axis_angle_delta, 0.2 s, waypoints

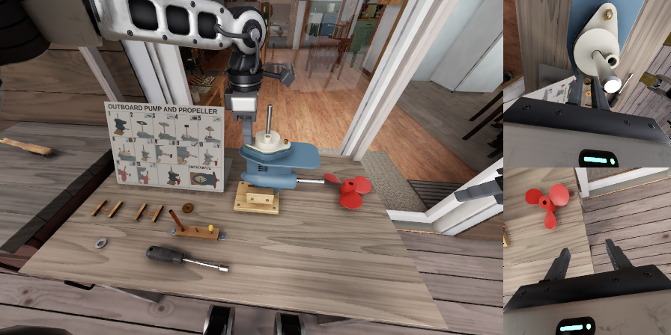R 357 -439 232, 34 0 -94, 0 -100 0, 66. L 476 48 265, 0 -2 -100, -100 -3 0, 16. Base. Head 5 45. Camera 121 7 510, 71 6 -71, 9 -100 0

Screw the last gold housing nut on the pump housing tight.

right position: 0.0 0.0 0.0
left position: -0.1 0.1 0.0; rotation: 0.04 0.00 1.00 20.1
base: 0.0 0.0 0.0
